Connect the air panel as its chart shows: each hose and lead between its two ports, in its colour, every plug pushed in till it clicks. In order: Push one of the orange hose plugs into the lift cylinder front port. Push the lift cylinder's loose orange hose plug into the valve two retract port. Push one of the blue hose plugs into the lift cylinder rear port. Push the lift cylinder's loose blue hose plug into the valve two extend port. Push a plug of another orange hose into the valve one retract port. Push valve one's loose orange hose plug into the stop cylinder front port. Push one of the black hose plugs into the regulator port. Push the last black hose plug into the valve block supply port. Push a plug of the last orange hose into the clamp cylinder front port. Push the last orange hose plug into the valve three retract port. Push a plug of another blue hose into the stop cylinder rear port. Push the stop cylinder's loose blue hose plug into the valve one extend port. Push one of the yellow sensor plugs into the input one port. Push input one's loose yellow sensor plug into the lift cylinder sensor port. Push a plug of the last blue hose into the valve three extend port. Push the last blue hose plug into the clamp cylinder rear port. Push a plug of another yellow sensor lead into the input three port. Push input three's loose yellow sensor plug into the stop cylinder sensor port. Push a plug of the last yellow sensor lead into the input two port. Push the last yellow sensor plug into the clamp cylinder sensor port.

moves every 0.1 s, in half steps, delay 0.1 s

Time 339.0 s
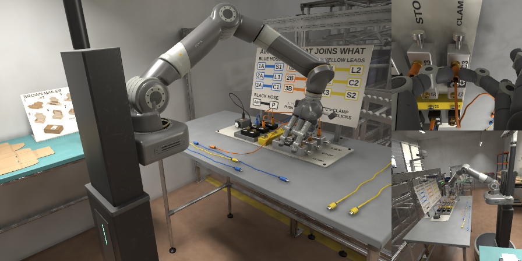C519 R599616519486598512421496439005t500483658i530595676m500512661r470595676e525497517

R500528500
hold
R499518498
R500510500
R500502500
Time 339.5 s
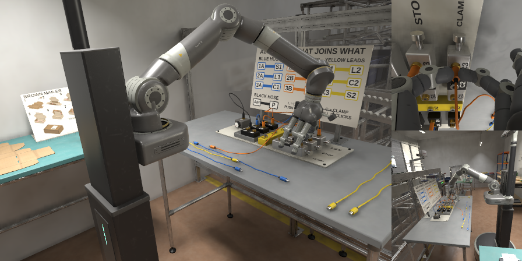C519 R599617519486598512421496439006t500483658i530595676m500512661r470595676e525498518

R499500498
hold
hold
R500500500t500511494m500482490
Rt500500499m500499500
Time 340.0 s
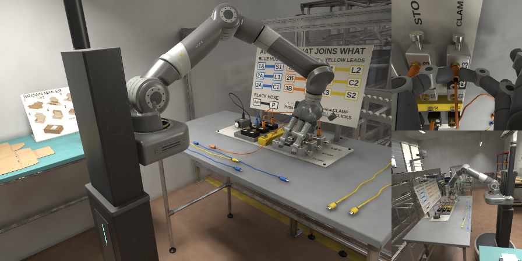C519 R599617519485598512421495439005t500483659i530595676m500512661r470595676e525497518

R500498500t500498500m500501500
Rt500497500m500503500
Rt500496500m500504500
Rt500493500i500509496m500509499r500508496
Rt500496499i500517491m500507499r500517491
Rt500498499i500522486m500504499r500523486
R502498499t500499499i500518487m500502499r500516489
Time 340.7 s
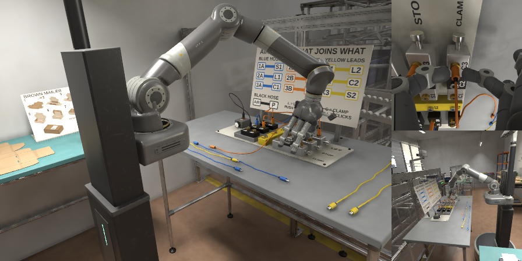C519 R599617519485598512421495439019t500477658i530603673m500519661r470602673e525497518

R505490494t500497500i500512491m500504500r500513490
R508476484i500508493r500508493
R507456470i500505496m500503500r500506495
R506440458r500503497
R493428450i500502498
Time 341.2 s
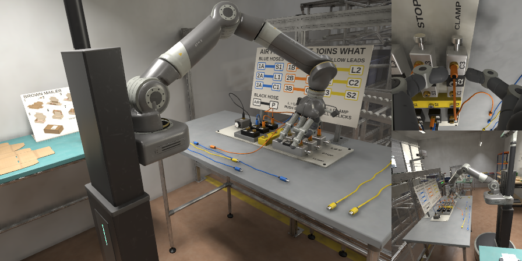C519 R600611515486598511421495439026t500475658i530623659m500524660r470623659e524495515

R478424447r500501499
R467420455
R462416469
R463414487497500500500i500503497
R464418502496498498500i500503497
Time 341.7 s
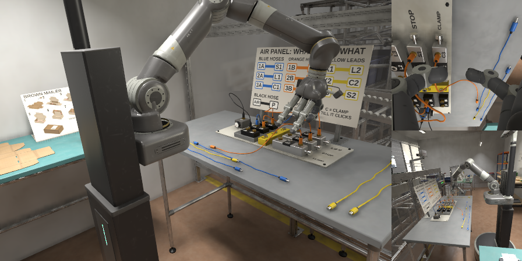C519 R594590503486598512421496439027t500474658i530620661m500524660r470624657e515480509

R455436523496498498500
R443458537i500503497
R427478549497500500500i500503497
R416492555496500498500i500503497e424458492
R411498559496498498500i500506494
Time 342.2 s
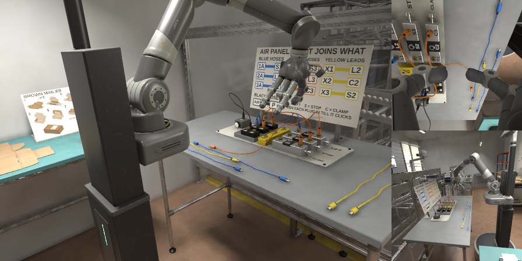C519 R580575510489599509421497439027t500474658i530618663m500524660r470624657e497467508

R411500559496498498500
R413502557496500498500
R413506555496500498500
R417518552497498500500
R423532550497498500500
